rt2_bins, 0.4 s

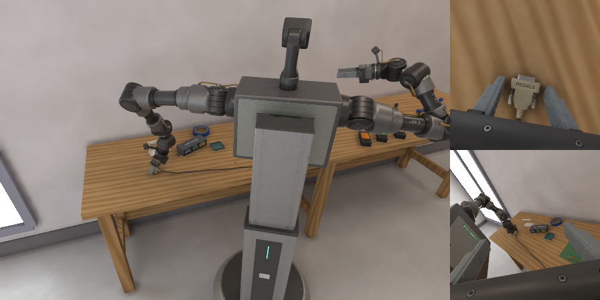R 354 -225 560, 15 97 -19, 97 -19 -18, 110. L 202 648 18, 2 45 -89, 100 -5 0, 58. Base. Camera -942 35 1007, 81 15 -57, 19 -98 0

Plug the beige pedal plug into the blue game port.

0 128 128 128 128 128 128 0 128 128 128 128 128 129 213 128 128 128
